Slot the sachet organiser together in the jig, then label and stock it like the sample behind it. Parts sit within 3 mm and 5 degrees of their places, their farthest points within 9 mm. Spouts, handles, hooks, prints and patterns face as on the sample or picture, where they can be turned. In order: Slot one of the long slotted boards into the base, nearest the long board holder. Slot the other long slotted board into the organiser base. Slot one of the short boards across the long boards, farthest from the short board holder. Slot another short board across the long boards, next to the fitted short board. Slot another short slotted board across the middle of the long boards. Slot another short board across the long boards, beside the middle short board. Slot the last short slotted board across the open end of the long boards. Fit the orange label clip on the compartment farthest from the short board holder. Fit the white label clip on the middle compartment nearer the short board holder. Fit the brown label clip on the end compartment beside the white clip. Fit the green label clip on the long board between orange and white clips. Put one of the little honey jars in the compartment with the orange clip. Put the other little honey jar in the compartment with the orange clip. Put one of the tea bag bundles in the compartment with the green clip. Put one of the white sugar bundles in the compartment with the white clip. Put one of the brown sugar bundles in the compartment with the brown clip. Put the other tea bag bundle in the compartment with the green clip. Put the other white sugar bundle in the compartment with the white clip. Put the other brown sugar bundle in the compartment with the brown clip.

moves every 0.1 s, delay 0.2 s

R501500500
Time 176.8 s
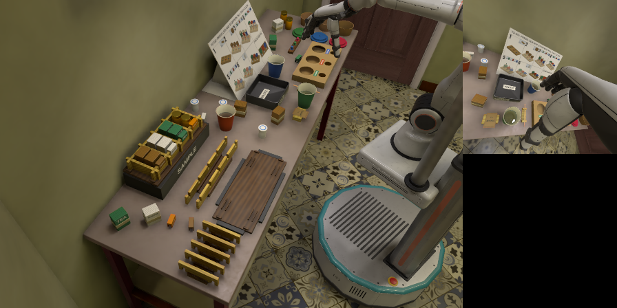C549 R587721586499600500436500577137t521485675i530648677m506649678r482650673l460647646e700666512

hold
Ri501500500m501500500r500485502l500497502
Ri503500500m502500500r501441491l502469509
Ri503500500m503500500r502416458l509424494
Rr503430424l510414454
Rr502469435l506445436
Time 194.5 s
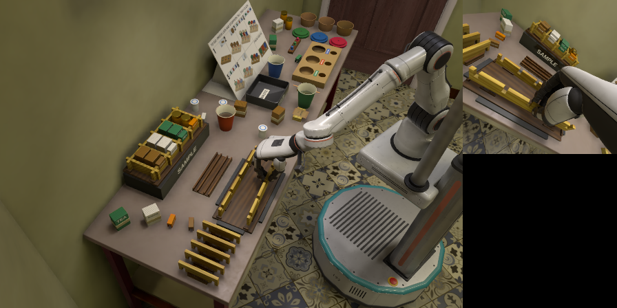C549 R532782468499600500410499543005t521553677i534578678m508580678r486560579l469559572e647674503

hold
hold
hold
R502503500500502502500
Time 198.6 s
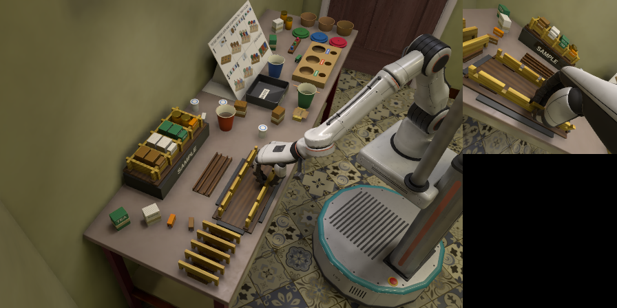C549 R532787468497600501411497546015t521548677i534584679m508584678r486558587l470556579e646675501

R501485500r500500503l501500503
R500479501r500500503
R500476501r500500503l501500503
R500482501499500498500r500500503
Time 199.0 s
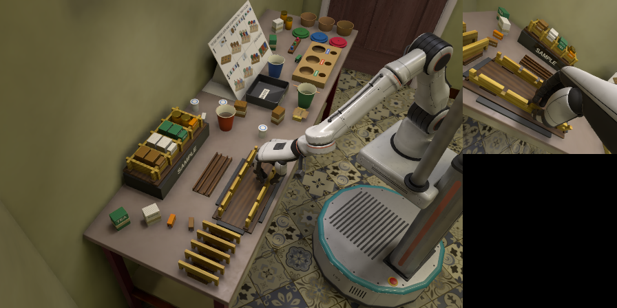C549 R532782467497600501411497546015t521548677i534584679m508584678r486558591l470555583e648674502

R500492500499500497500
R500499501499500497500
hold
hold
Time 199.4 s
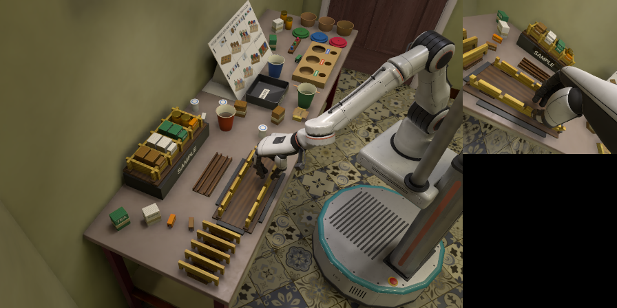C549 R532777467499600500411499546015t521548677i534584679m508584678r486558593l470556585e648673503

hold
hold
hold
R501500501
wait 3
B500503500
B500511500
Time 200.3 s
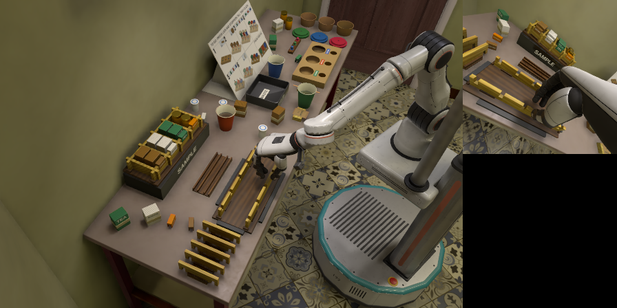C549 R532777468500600500411500546015t521548677i534584679m508584678r486558594l470556585e648673503

B500524500
R499500500 B500536500
B499546500
B499554500
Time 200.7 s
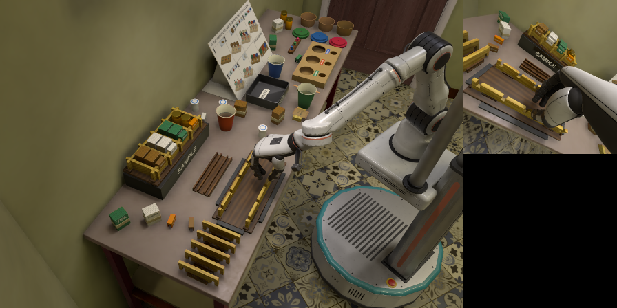C549 R529777465500600499411500546015t521548677i534584679m508584678r486558594l470556585e644673500

B500560500
B500564500
B500564500
B499562500
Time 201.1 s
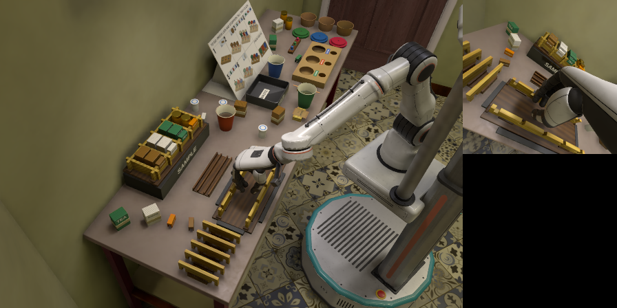C549 R508777448500600499411500546015t521548677i534584679m508584678r486558594l470556585e621673481

B499557500
B500550500
B500541500
B500531500
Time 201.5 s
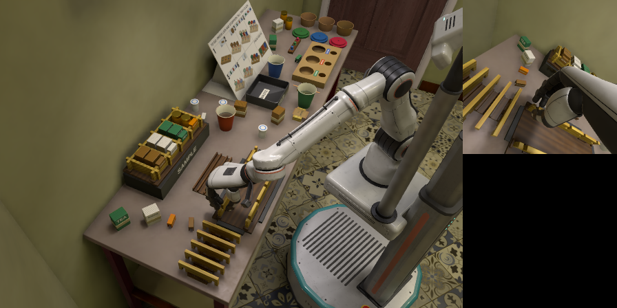C549 R490777432500600500411500546015t521548677i534584679m508584678r486558594l470556585e606673468

B500519500
B500508500
hold
hold
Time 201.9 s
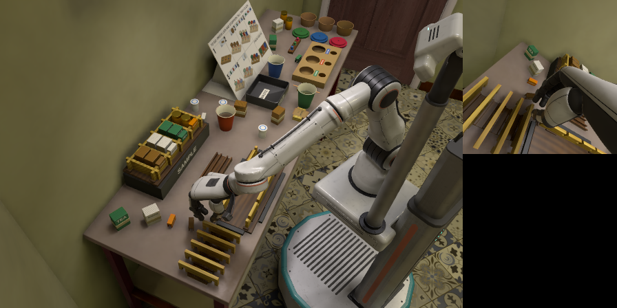C549 R479777423500600500411500546015t521548677i534584679m508584678r486558594l470556585e596673459

hold
hold
hold
hold
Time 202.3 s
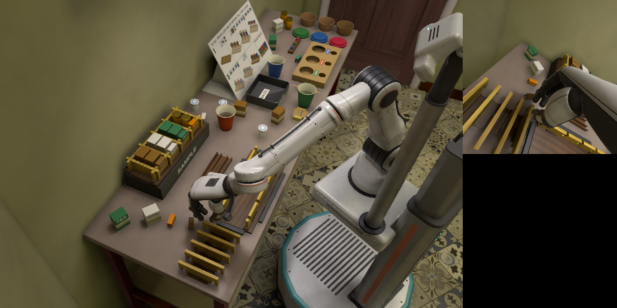C549 R479777424500600500411500546015t521548677i534584679m508584678r486558594l470556585e595673459

R501499500t500501499
R501499497500497500500t500498499i500502499m501503500
R500499494500493500500
R500499490500488500500t500498500
R500499487500485500500
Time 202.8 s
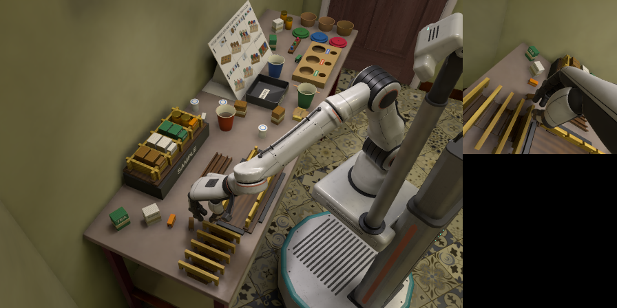C549 R479777422500600500410500543017t521547676i534585678m509586678r486558594l470556585e596673459

R500499485499483500500
R500499484499482500500
R499498484499481501500
R499498483499481501500
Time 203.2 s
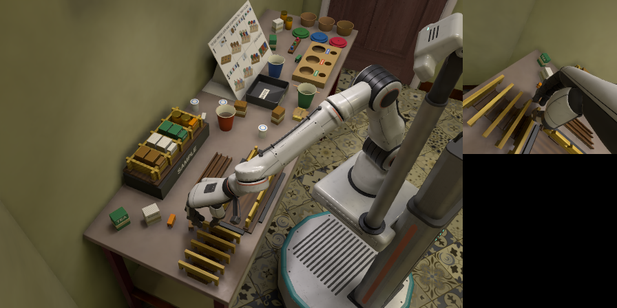C549 R479777417501600500403501525019t521546676i534586678m509587678r486558594l470556585e596673459

R499498484499482500500
R499499484499481500500
R499499483499481500500
R500498483499482501500
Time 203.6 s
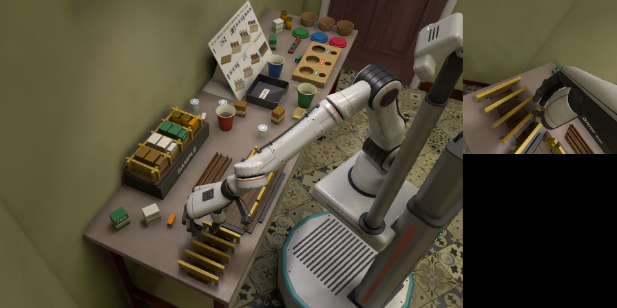C549 R478777409501600501400501493019t521546676i534586678m509587678r486558594l470556585e595673460

R500498483498482501500
R500499484498481500500
R499499484499481499500
R499498483499481500500
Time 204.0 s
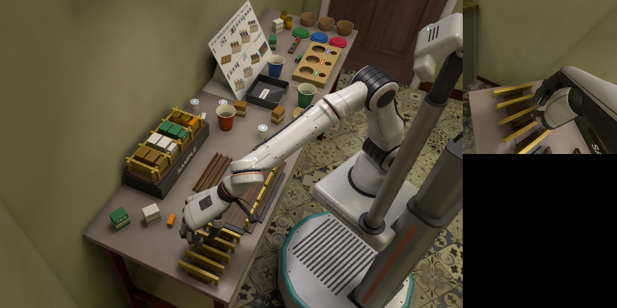C549 R478777402500600501405500469019t521546676i534586678m509587678r486558594l470556585e594674460

R499499483498482500500
R499499483498482500500
R499499483499481500500
R500499483499481500500
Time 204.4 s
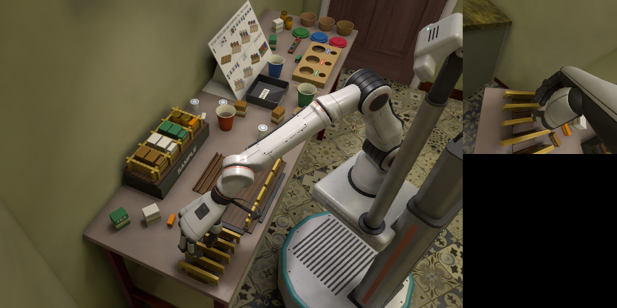C549 R477777395500600501417500444019t521546676i534586678m509587678r486558594l470556585e590676459

R500499483498481499500
R499498484498482499500
R499499485499483500500
R500500486499485500500
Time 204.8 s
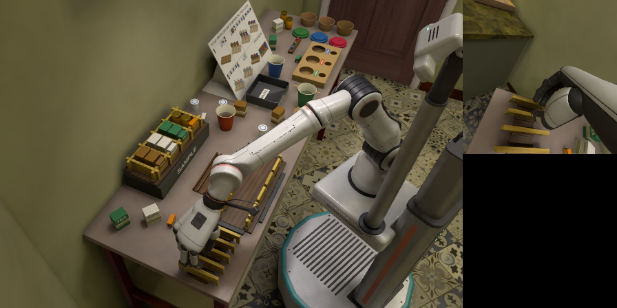C549 R477777386500600501440500420019t521546676i534586678m509587678r486558594l470556585e582682456

R501505490499489499500
R500509495499494499500
R500507499
hold
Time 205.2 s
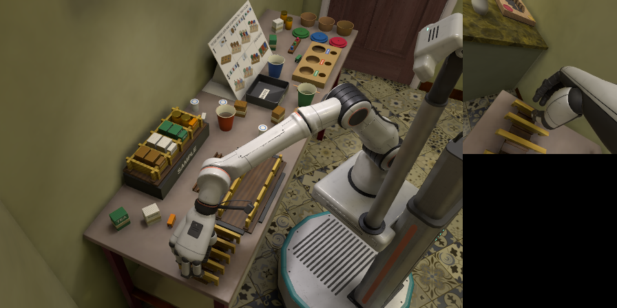C549 R477778381500600501455501410019t521546676i534586678m509587678r486558594l470556585e578685454

hold
hold
hold
hold
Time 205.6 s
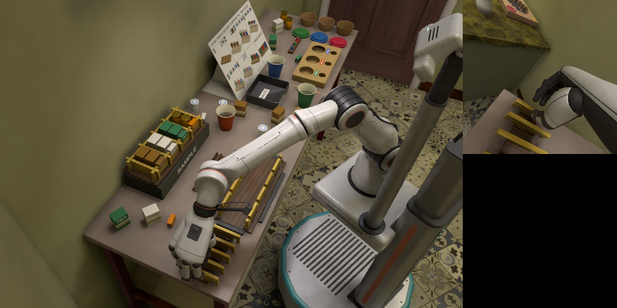C549 R476780381500600500457500410019t521546676i534586678m509587678r486558594l470556585e576687454

R501499500
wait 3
R502504500
R502510500
R501515500
R501514501
R501511501
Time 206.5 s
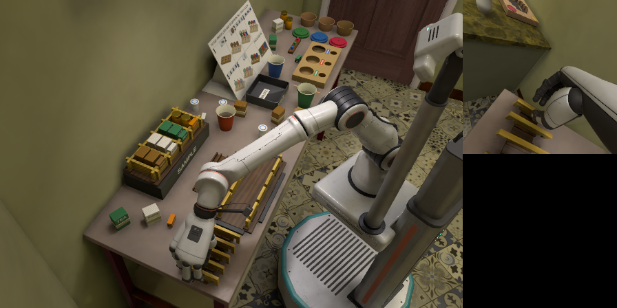C549 R477783380500600500457500410019t521546676i534586678m509587678r486558594l470556585e576687453

R501508501
hold
hold
hold
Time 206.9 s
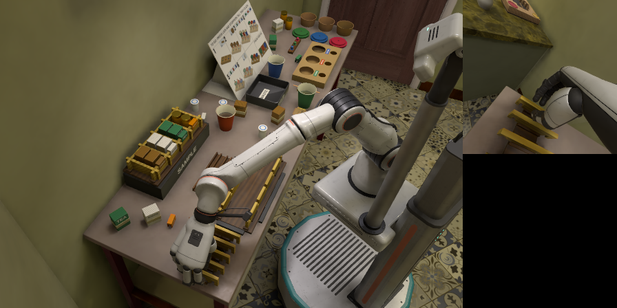C549 R477787380500600500457500410019t521546676i534586678m509587678r486558594l470556585e575688453

Rt500504500i500496500m500496500
hold
Rt500504500m500495500
Rt500504500i500496500m500495500
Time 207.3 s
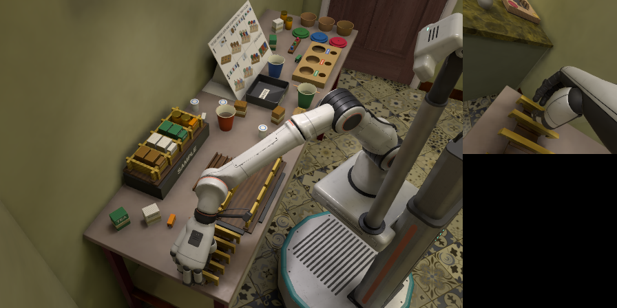C549 R477788380500600500457500410018t521547676i534586678m509586678r486558594l470556585e575688453

Rm500495500
Rt500504500i500496500m500495500
Rt501500500i499500500m499499500
Rt501511497i499496499m499496498r500500498l500500498
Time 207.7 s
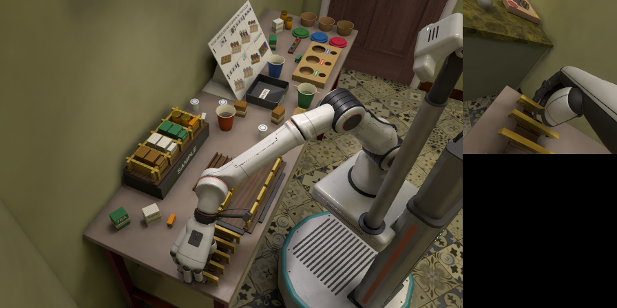C549 R477788380500600500457500410008t521551677i534581678m509580678r486558594l470556585e575688453

Rt502521492i498492496m499491495r499500496l500500496
Rt503529489i498487495m499487493l501500496
R501494500t503527489r500500496l501501496
R501484500t503526490i497487495m499487493r500500496l501501496
